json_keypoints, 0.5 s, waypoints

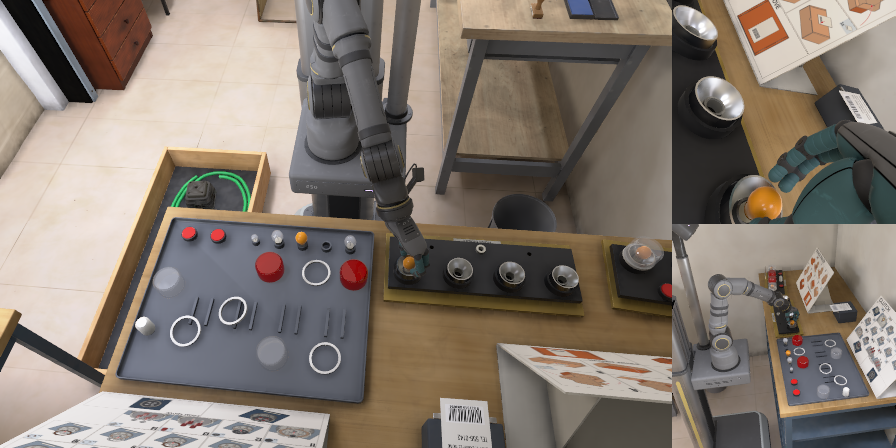R 436 192 958, 1 1 -100, 85 53 1, 29, tips 13 18 104, 20 60 105, 7 61 105. Base. Camera 871 110 1735, -55 -8 -83, -10 99 -3
{"arm": {"points": [434.7, 191.2, 1077.8, 415.1, 178.8, 957.4, 456.9, 205.2, 958.1], "thumb": [12.8, 18.2, 104.4], "index": [19.7, 59.9, 105.2], "middle": [7.2, 60.6, 105.1]}, "base": [0.0, 0.0, 0.000]}

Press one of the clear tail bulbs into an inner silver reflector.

{"arm": {"points": [425.9, 168.4, 1106.5, 403.8, 152.4, 986.4, 448.7, 184.8, 986.6], "thumb": [12.8, 15.0, 104.4], "index": [19.6, 62.9, 105.2], "middle": [5.4, 63.4, 105.2]}, "base": [0.0, 0.1, 0.000]}
